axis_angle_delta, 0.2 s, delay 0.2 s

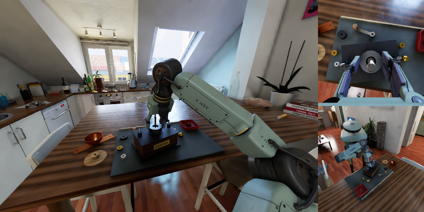R 655 131 122, 34 25 -91, 60 -80 0, 56. Base. Head 13 19. Camera 247 21 351, 92 21 -32, 22 -97 0

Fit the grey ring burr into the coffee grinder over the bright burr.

position: -0.1 0.0 -0.7; gripper: 4.9
base: 0.0 0.0 0.0
